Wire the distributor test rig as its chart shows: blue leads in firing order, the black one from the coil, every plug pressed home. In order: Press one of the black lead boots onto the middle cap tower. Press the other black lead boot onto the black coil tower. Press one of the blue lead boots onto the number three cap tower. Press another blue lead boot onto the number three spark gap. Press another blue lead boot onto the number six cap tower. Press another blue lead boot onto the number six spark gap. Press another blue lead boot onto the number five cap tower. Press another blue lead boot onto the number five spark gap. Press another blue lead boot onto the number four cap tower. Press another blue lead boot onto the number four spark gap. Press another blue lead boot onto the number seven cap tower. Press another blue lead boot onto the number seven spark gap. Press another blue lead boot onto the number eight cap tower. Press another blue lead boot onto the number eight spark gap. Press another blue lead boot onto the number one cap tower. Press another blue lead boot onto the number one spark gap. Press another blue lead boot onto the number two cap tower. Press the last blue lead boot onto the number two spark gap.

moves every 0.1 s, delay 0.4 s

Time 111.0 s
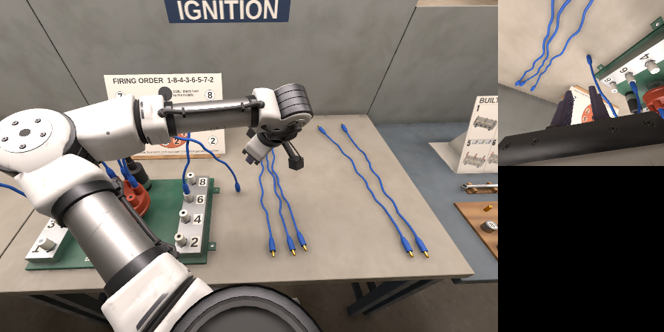C547 R507609360473589538442516420028e438552308 E498547

R521532526502486501500
R513529519502491500500
R507525513501494500500
R502518507
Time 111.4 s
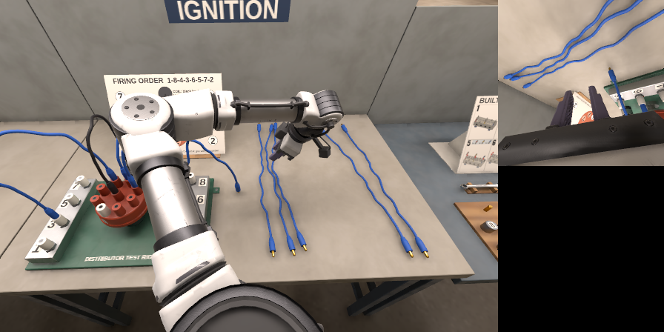C547 R523622376461587530468518407028e462558327 E498547

R500511503
R500505501
R500502500
hold
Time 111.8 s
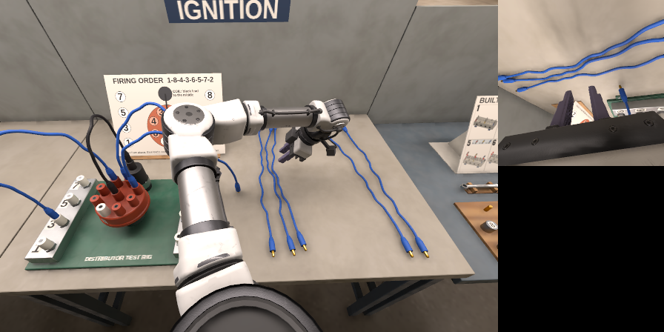C547 R529634384456586525483519403028e474567333 E498547

hold
hold
B497505500
B490513500
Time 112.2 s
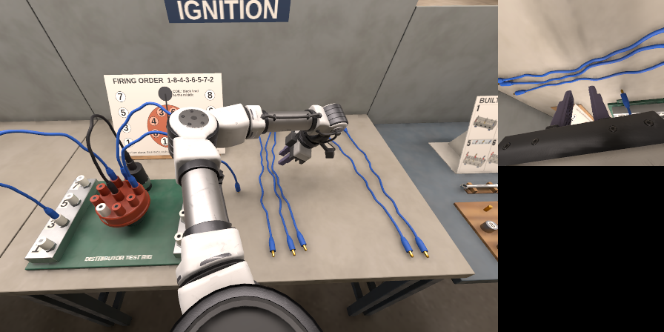C547 R529637385456586525483519403028e475569334 E498547

B482522500
B476529500
B473534499
B471537499
B471537500
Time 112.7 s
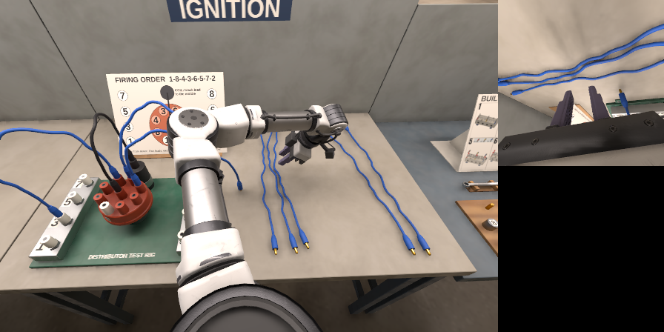C547 R529637385456586524483519403028e474569333 E498547

B472534500
B477529500
B483522499
R501501501500499500500 B490513500
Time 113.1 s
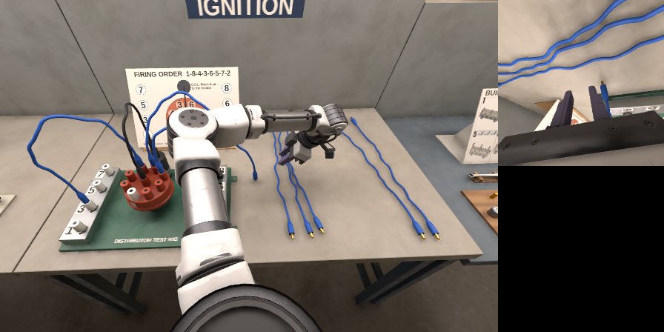C547 R529637385456586524483519403028e476569335 E498547

Re501497500
R501501501
hold
hold
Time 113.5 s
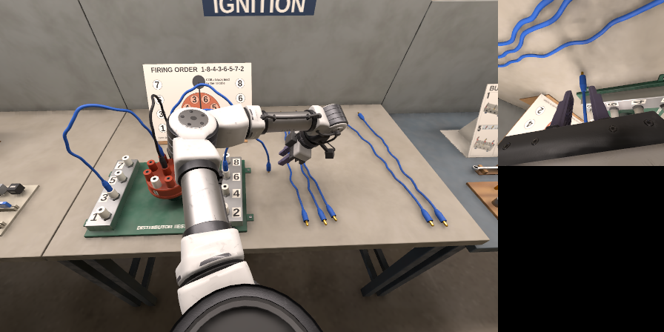C547 R530637385456586525484519403028e475569335 E498547

hold
hold
hold
R498508502499499502500
